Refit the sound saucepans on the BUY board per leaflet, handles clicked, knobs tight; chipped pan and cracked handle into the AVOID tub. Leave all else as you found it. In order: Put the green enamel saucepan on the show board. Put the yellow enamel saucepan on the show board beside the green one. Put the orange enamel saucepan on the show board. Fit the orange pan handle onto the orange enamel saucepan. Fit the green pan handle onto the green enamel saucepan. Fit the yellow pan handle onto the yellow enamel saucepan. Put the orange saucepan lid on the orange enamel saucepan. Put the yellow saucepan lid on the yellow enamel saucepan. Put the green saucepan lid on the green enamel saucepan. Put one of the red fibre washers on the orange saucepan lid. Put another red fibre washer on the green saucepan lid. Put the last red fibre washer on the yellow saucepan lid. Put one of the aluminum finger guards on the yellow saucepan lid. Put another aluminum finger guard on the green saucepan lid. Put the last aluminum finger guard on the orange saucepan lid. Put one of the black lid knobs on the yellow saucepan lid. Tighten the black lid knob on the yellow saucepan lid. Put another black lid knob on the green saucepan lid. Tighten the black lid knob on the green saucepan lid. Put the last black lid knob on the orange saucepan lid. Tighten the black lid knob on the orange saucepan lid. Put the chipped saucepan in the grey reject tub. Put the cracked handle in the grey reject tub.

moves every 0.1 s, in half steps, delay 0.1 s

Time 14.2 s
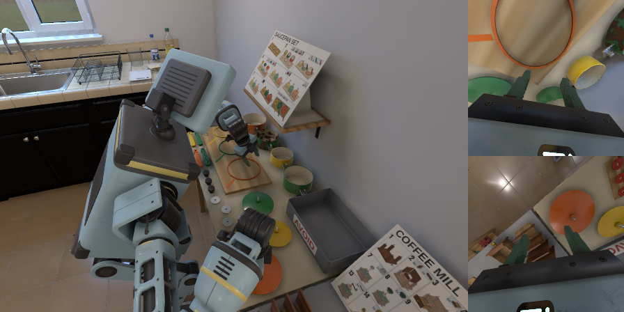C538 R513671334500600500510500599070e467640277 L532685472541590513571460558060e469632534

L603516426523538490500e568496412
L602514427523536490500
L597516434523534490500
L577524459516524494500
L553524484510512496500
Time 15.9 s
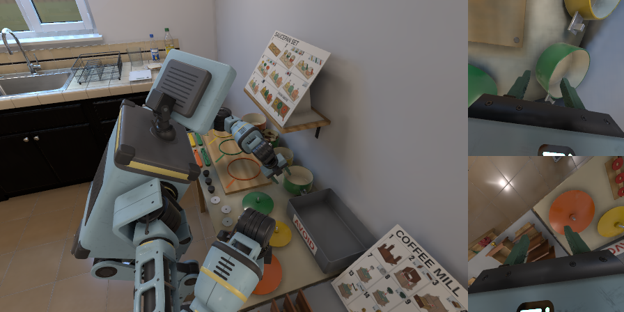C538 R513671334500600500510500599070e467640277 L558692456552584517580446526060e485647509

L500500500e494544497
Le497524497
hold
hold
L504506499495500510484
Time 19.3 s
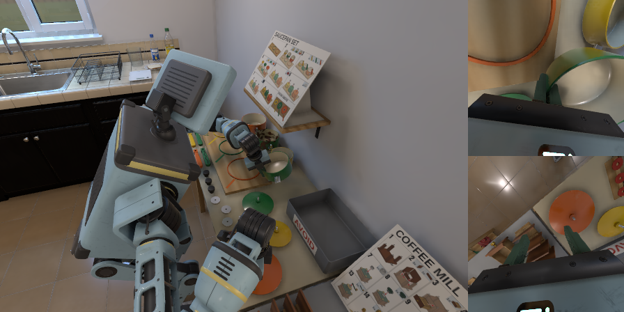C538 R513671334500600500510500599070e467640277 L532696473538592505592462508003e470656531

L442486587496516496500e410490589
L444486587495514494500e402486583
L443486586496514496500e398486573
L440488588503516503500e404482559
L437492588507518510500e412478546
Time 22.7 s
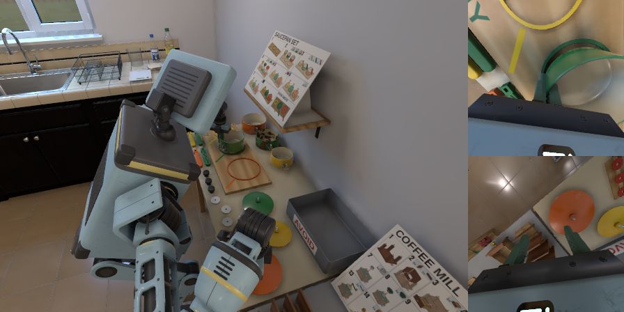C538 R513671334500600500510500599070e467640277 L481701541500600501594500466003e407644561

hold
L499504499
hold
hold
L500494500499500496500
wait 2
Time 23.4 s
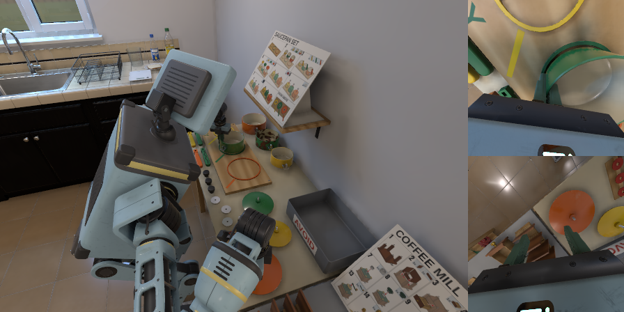C538 R513671334500600500510500599070e467640277 L481702541501600500594499466003e406644561

hold
L501500499500500500523
hold
hold
hold
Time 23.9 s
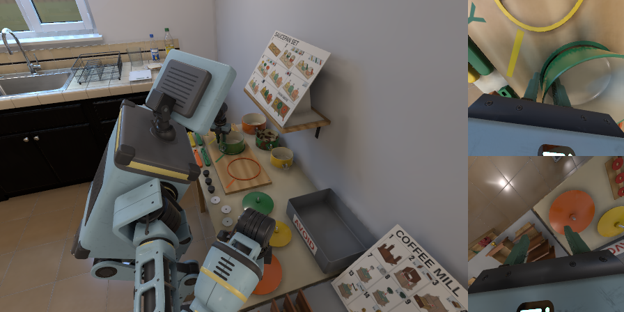C538 R513671334500600500510500599070e467640277 L482701541501600500594499466026e407644561

hold
L500488500
L500468500
L503438497
L506412495501500501534
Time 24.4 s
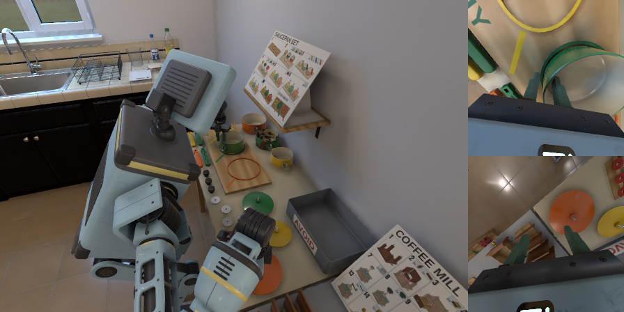C538 R513671334500600500510500599070e467640277 L482694541501600500594499466026e407643561

L535422479502490493500
L572454455505478482500
L596480441505472476500
L601490436504470475500e587504488
L601494436502472476500e590504482
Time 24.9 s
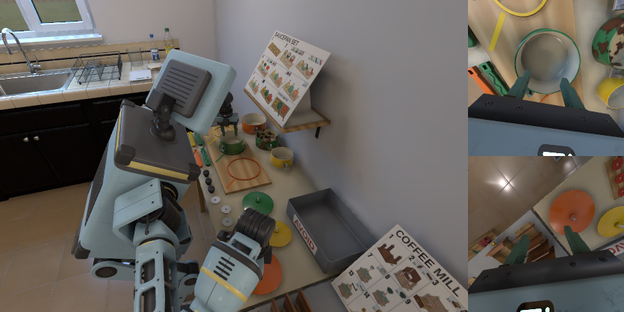C538 R513671334500600500510500599070e467640277 L501682529516599505598485484060e424643560

L601496436502474476500e590508476
L601502436501476477500
L601506436499476476500
L599516436498474474500
L596524438497472470500
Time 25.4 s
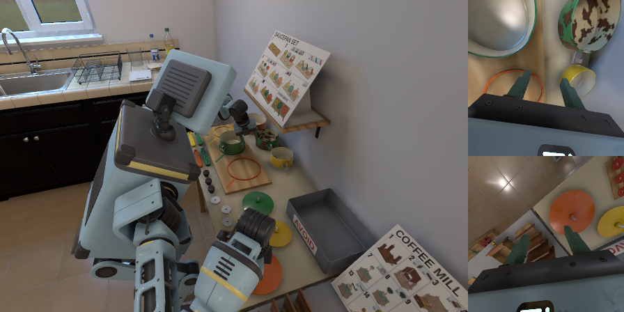C538 R513671334500600500510500599070e467640277 L528683511535593512593464508060e448646550

L593538444497474470500
L585548451497476473500
L568548467495484480500e538528465
L546538488498492489500
L524524499
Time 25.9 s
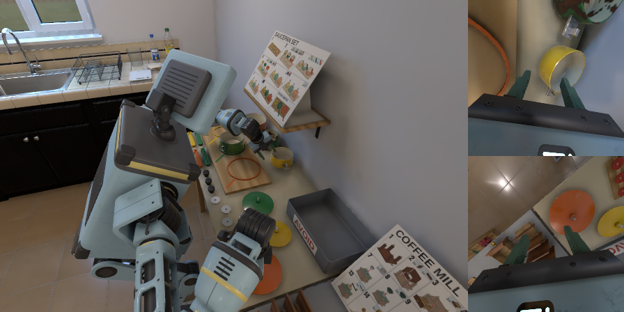C538 R513671334500600500510500599070e467640277 L549693500551585517580447526060e462654540

L507514502
hold
hold
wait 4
L500500503
hold
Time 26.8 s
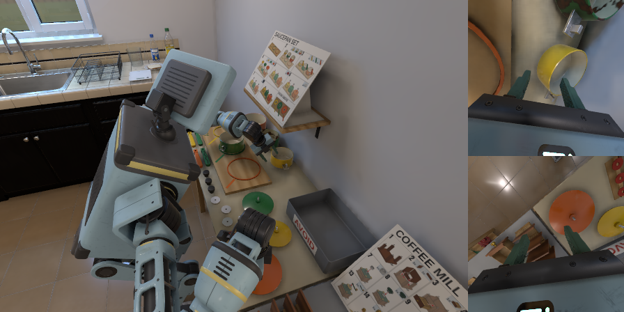C538 R513671334500600500510500599070e467640277 L550695500551584517580446526060e462655539

hold
L503506500497500508484
L508514503492500521500
L511522506489500535500
L511528506487500545486
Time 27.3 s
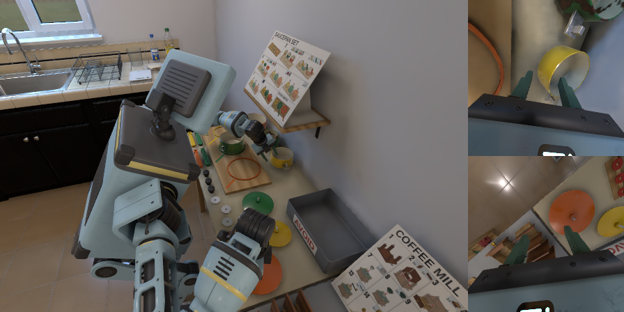C538 R513671334500600500510500599070e467640277 L551697501542590513586456528044e466654536

L506534503484500548500
L499538499484500545500
L494534497487500536500
L494524497492498524470
L497512500497498511500
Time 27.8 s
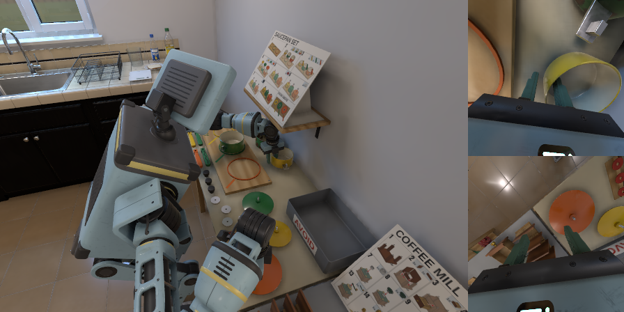C538 R513671334500600500510500599070e467640277 L551707501502600500595498531016e476654523

hold
L499500501
hold
L499500501
hold
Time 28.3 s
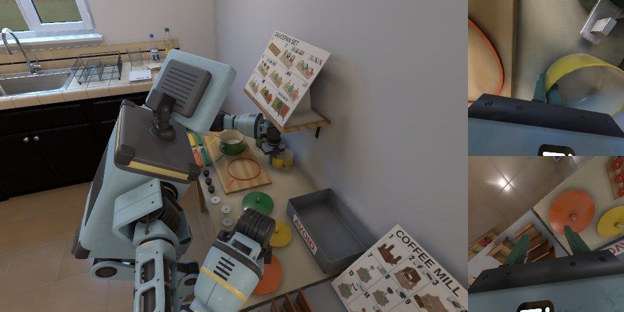C538 R513671334500600500510500599070e467640277 L551707501501600500595499531004e476655523

hold
L489486500499502499500
L477474499499504493500
L465474497495506480500
L455474495493510469500
L448478497493512466500e418510579
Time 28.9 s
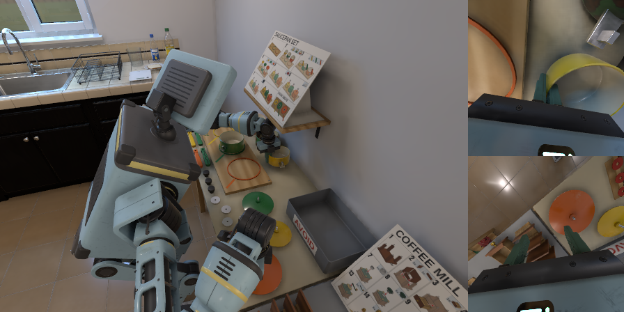C538 R513671334500600500510500599070e467640277 L543703501513599496596488526003e466656535

L438472498496514466500e411504575
L421460500497518470500e403498571
L413444507503522489500e424478554
L410432515511522515500e463458531
L413422524513522529500e488448517
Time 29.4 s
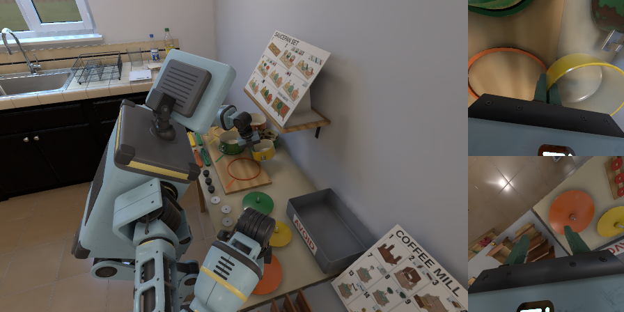C538 R513671334500600500510500599070e467640277 L522693502524597494597477509003e447653550

L417422531514522533500e488452514
L422428548513524523500e470458520
L427444565511526506500e437468532
L435464583508524488500e394480541
L446480591508522473500e365486540
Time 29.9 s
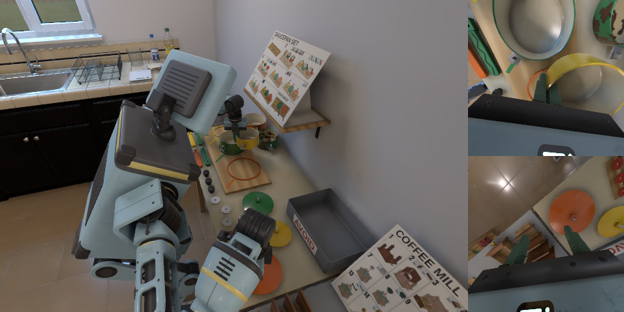C538 R513671334500600500510500599070e467640277 L501678517509600502598491485003e433643557

L452492599508520468500e350488530
L455498599507520466500
L457498600507518475500
L455498599506514486500
L452496599503506503500
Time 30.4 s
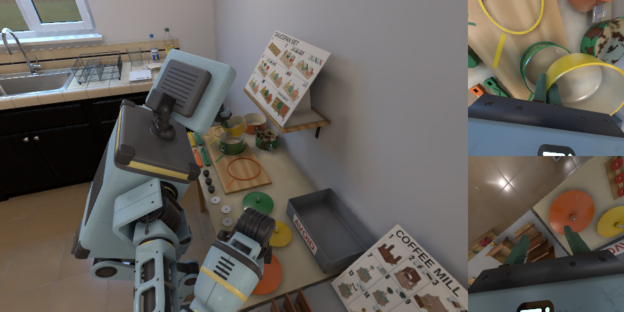C538 R513671334500600500510500599070e467640277 L488678545532595505590472466003e397639561

L448496600498502518500
L448494600495500527500
L448492600495498530500
L451504594496498528500
L456524585496498525500
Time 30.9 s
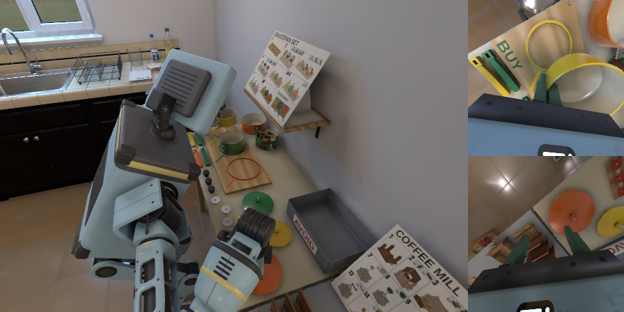C538 R513671334500600500510500599070e467640277 L474679573508600502594493466003e395639560

L468554557498498518500
L485580522498498507500
L497578500
L500556497
L503528497500498497500
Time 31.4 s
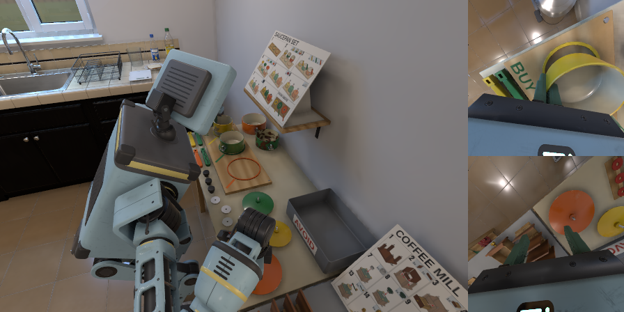C538 R513671334500600500510500599070e467640277 L470697580498600501594502467003e396641560

L502508496
hold
hold
L500496500497500497500
hold
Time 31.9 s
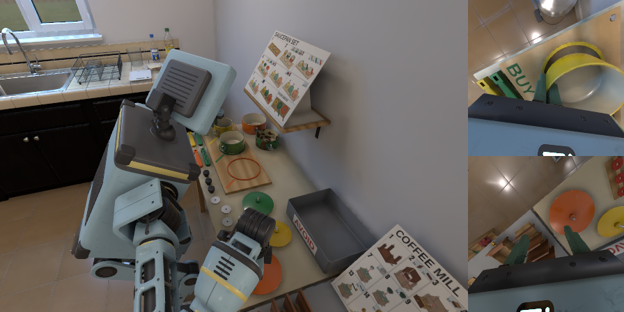C538 R513671334500600500510500599070e467640277 L470699580498600501595502468003e396642560

L501494499499500496500
L501494499
hold
hold
L501498504497500497500
L502502511
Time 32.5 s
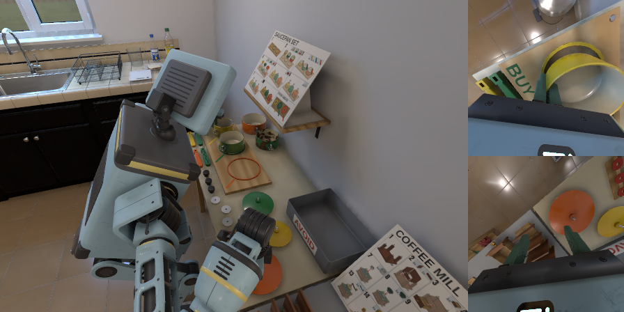C538 R513671334500600500510500599070e467640277 L470699580499600501595501468003e396642560

L504508510499500496500
L503514506499500496500
L500510500
hold
hold
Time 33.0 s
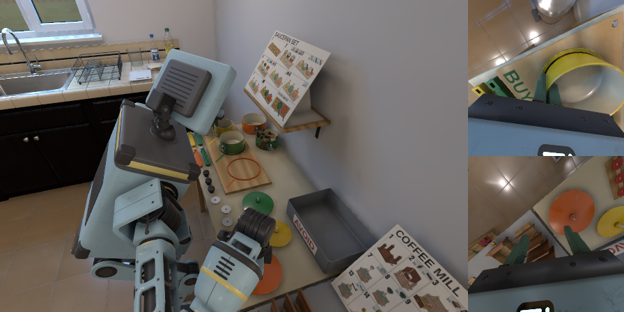C538 R513671334500600500510500599070e467640277 L470702582501600500595499468003e396642560

hold
L501500499
L501504499
L501504499499500501500
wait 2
L500496500500500497500
hold
L500496500499500499500
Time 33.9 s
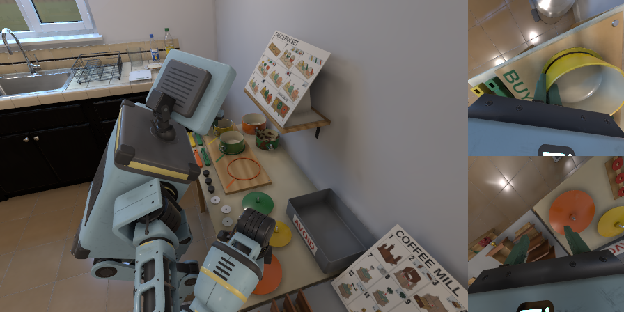C538 R513671334500600500510500599070e467640277 L470702582501600500595499468003e396642560

hold
L501500499500500500523
hold
L500502500
hold
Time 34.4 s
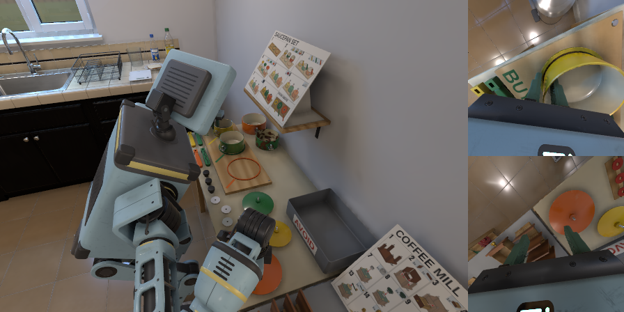C538 R513671334500600500510500599070e467640277 L470702582501600500595499468026e396642560

L499500501
L500482500500500503500
L501458499
L501426499
L500400500
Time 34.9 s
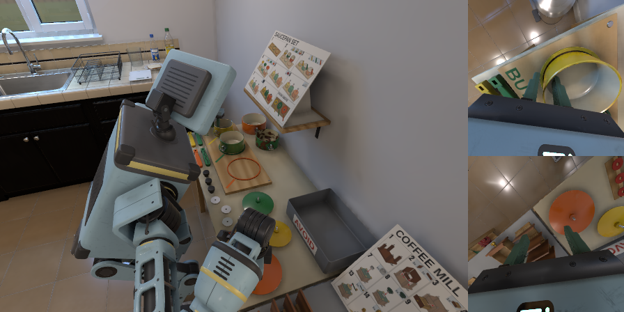C538 R513671334500600500510500599070e467640277 L471693582500600500595500468026e397641560

L511420498504490499500
L528466495510476493500
L563498485515458489500
L596506471516440485534
L609508459515430481500
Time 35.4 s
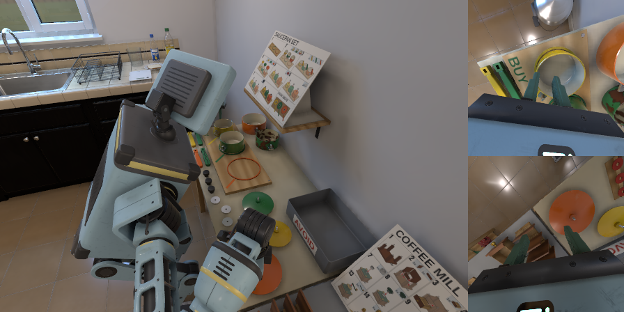C538 R513671334500600500510500599070e467640277 L480683580505600509600496491027e405643561

L605508454515426475500e571520497
L586510458517426471500e555516495
L568510464515430467500e541516494
L562516470514434462500e533520494
L566518477514436459500
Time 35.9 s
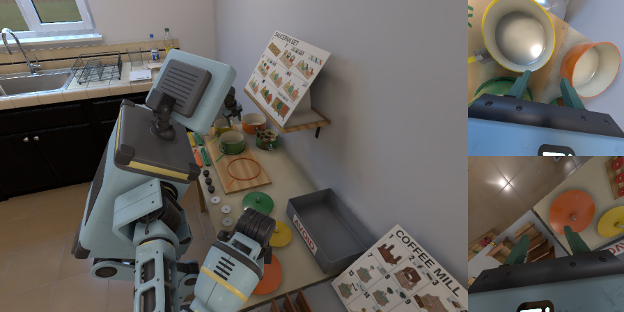C538 R513671334500600500510500599070e467640277 L505685569518594530579468553060e420648560

L573520508511450462500
L576522544508466471500
L560518556505480482500
L538512550
L519504532
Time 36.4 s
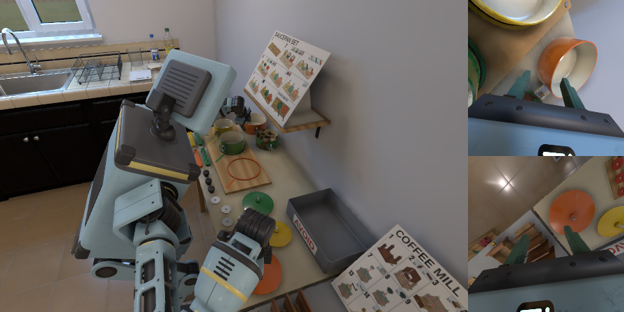C538 R513671334500600500510500599070e467640277 L523691576528585545545447572060e432654556

L507500513
hold
hold
hold
L497508500490500507484
L496514498478500512470
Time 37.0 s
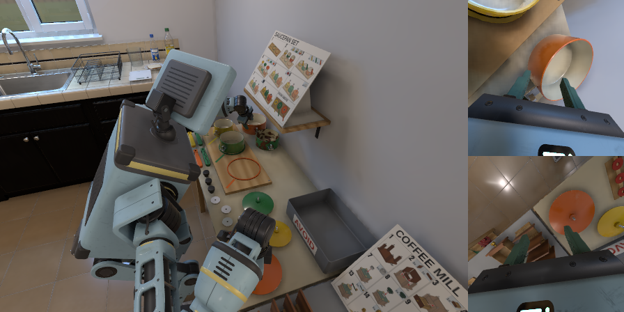C538 R513671334500600500510500599070e467640277 L524691578527586543546450573054e433654556

L497520497467500520500
L496528496461500525500
L496540493461500525500
L493548493464498523500
L493544493471498519500
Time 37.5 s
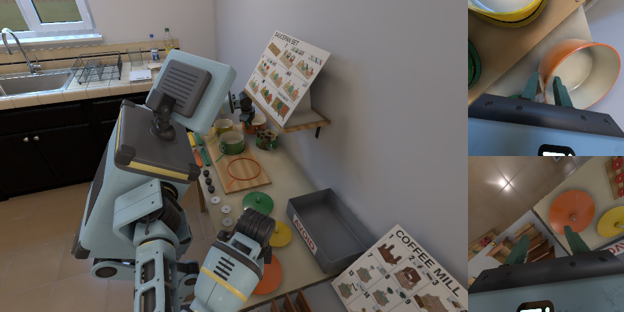C538 R513671334500600500510500599070e467640277 L523701577507599510552488584030e445655551

L496532496477500513470
L499516496
L499504499497500503500
L499500501
hold
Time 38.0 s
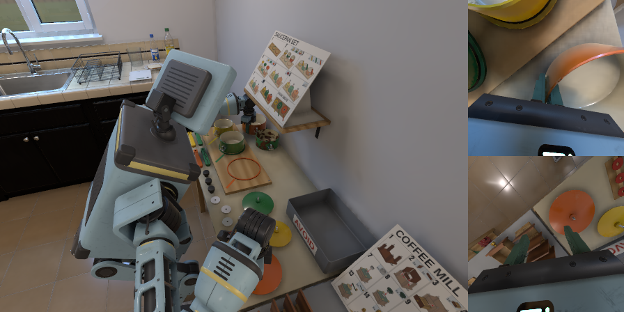C538 R513671334500600500510500599070e467640277 L522705576500600500552500585003e450655548

hold
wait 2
L493488493506502492500
L483474488512502481500
L478452491520500468500e396494547
L475432491523500463500
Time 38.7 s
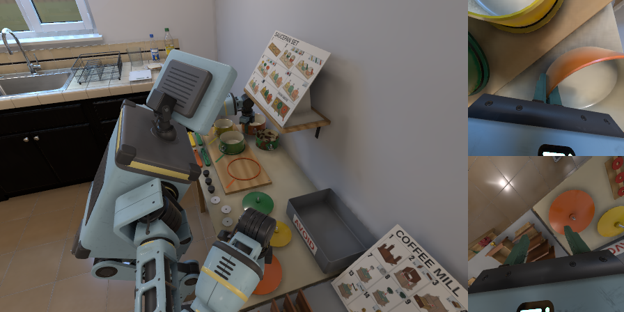C538 R514671334500600500510500599070e467640277 L519702574511599506553489584003e438656554

L475416485526502460500
L478408477529502454500
L480406464530506456500
L478426433522514477500
L481450406513518499500
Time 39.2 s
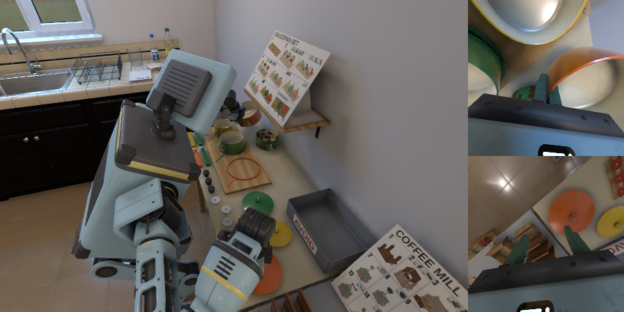C538 R513671334500600500510500599070e467640277 L512685567540589524547458578003e414650560

L486468393510520507500
L487474392510520507500
L484476392510520507500e534500496
L486476391511520506500e541502494
L488478391510522505500e553504489
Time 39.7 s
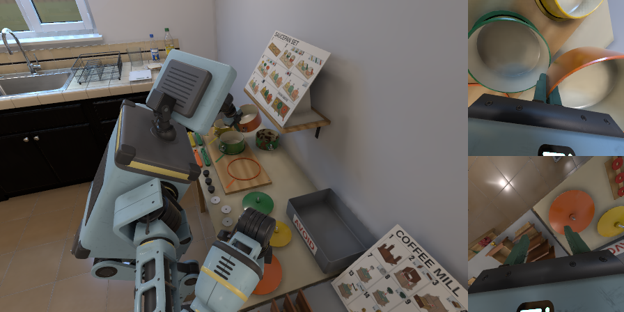C538 R513671334500600500510500599070e467640277 L507680538533592522565461565003e424651559

L488480391508522506500e559508487
L486480390507520507500e569492483
L486478391507520505500e569468483
L487478389507522505500e569452483
L486484390504522504500e572442472
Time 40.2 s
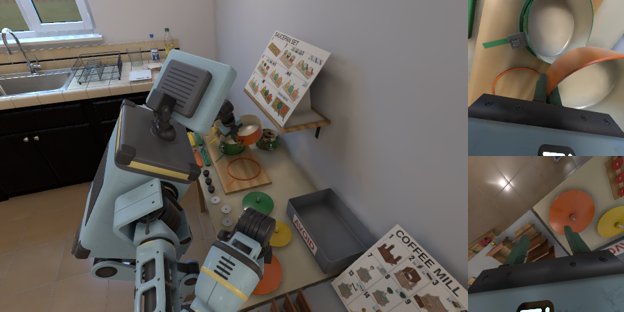C538 R513671334500600500510500599070e467640277 L503678508526595519581468550003e443647553

L486506393498522510500e568448467
L484530403494522517500e561472465
L483554423486520524500e541514476
L485564443481516523500e522538482
L490552463484510518500e510534490
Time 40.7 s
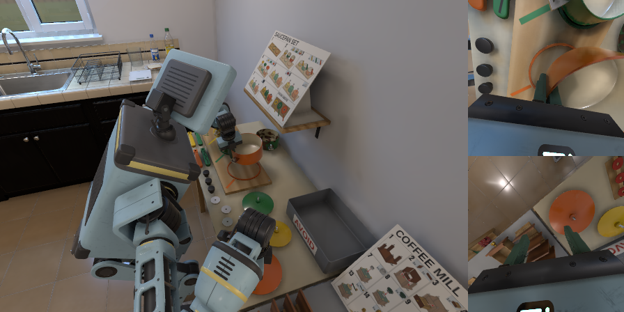C538 R513671334500600500510500599070e467640277 L497691482503600505595495532003e456646545

L497530476490506507500e506522492
L500508489496502498500e500510497
L502496496e497498503
Le499496501
L501492499502500490500
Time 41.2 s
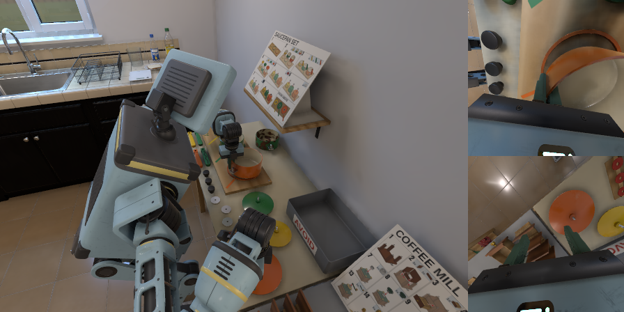C538 R513671334500600500510500599070e467640277 L496696479497600499596503529003e457649544

L501492499
hold
hold
L497494506503488492500
L494498508503478489500e488496508
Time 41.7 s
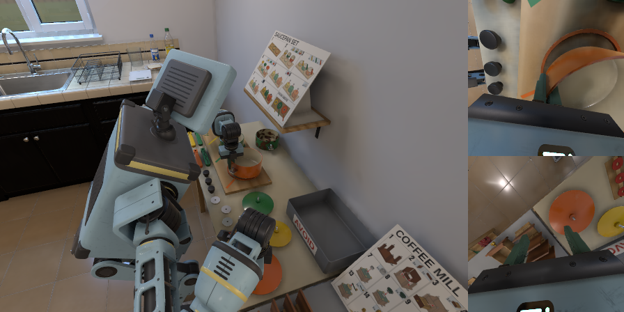C538 R513671334500600500510500599070e467640277 L496697479499600500594501533003e457650545

L493504507503480492500e490498507
L496510504502490493500e494504500
L500514503e496506498
L500512500502500493500e497506500
L501504499e499500501
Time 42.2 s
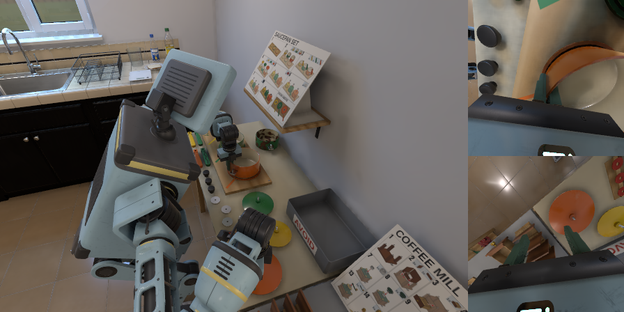C538 R513671334500600500510500599070e467640277 L495701480501600500591499542003e455651546

L500502500e500498500
Le501502499
L500502500503500494500
hold
hold
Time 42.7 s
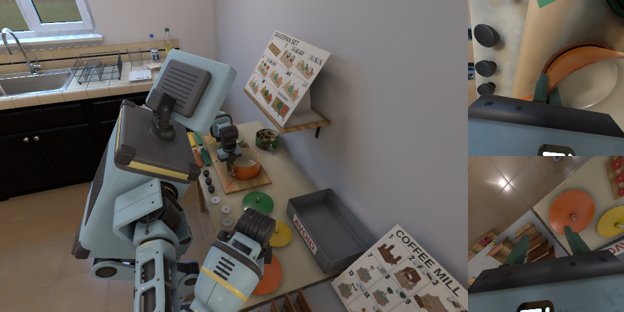C538 R513671334500600500510500599070e467640277 L495701480502600501591498542003e455651546

L500492500
hold
L503492500502500493500
L503492500
L500492500503500494500
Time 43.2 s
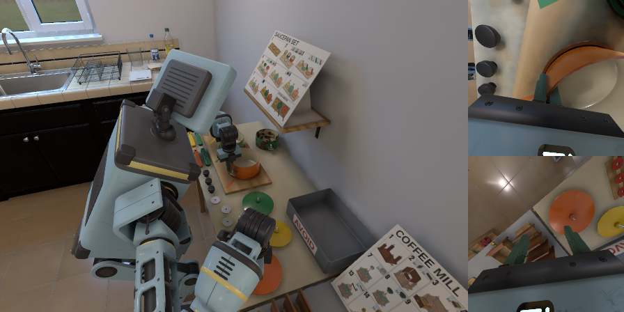C538 R513671334500600500510500599070e467640277 L495701480501600500591499542003e455651546

hold
hold
L500492500
hold
L500492500
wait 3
L501500499500500500523
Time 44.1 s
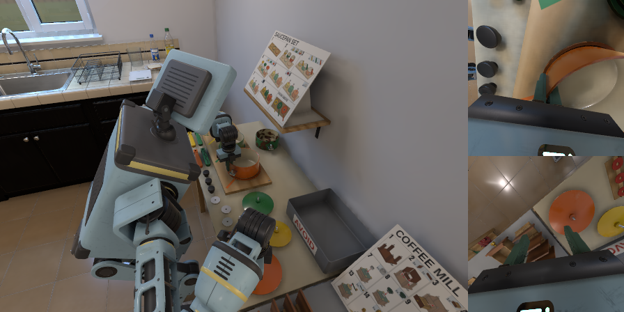C538 R513671334500600500510500599070e467640277 L494701480501600501591499542003e455651546

hold
L500500500
hold
L499502501
hold
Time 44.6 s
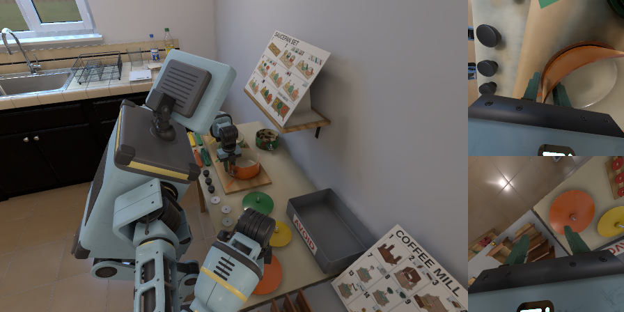C538 R513671334500600500510500599070e467640277 L495700480501600501591499542026e455651546

L500492500
L503472500
L501444501
L493412501
L466414502501500501524
